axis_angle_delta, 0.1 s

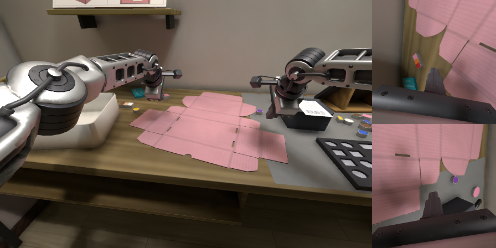R 632 -243 59, 50 -4 -87, 86 -6 50, 0. L 757 141 60, 63 -5 -78, -77 6 -63, 0. Base. Head 3 32. Camera 129 5 330, 85 5 -53, 6 -100 0

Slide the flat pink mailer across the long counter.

right position: -0.3 0.1 -2.7; rotation: -0.65 0.26 0.71 0.1
left position: -0.3 0.1 -2.7; rotation: 0.41 0.78 -0.48 0.1
base: 0.0 0.0 0.0
head: -0.2 0.1
